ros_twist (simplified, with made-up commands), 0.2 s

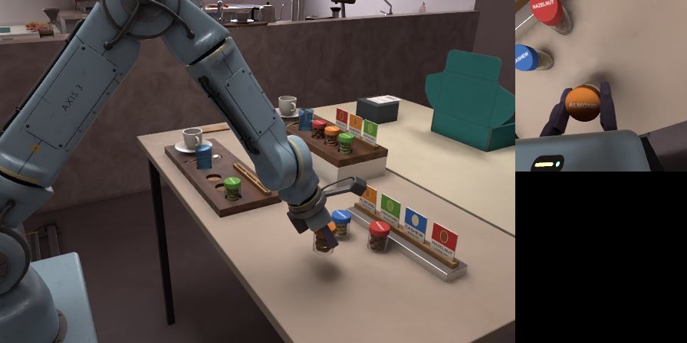R 611 -71 80, 49 -13 -86, -25 -97 0, 40. Base. Camera 178 -633 542, 40 81 -42, 89 -45 0

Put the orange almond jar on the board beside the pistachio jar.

twist: {linear: {x: -0.022, y: 0.230, z: 0.042}, angular: {x: 0.00, y: -0.01, z: 0.27}}
gripper: {position: 0.034}
cmd_vel: {linear: {x: 0.000, y: 0.000}, angular: {z: 0.00}}
